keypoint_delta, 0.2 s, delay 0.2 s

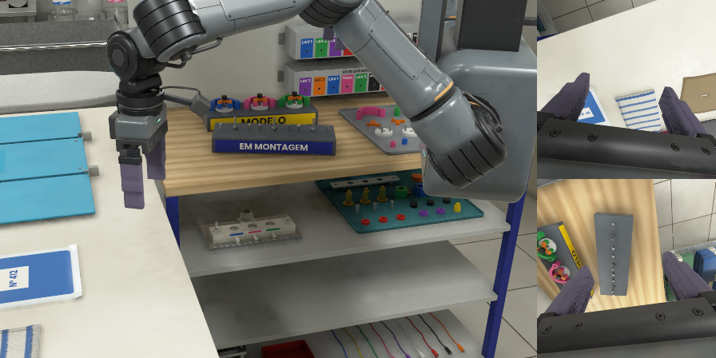R 184 443 1846, -5 100 -1, 23 0 -97, 94. L -180 464 972, 0 100 0, -17 0 -99, 94. Base. Camera 770, 1 42 91, 100 -2 0

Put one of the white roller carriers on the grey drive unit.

R544538563461497487536504520 L500500500 B500500500
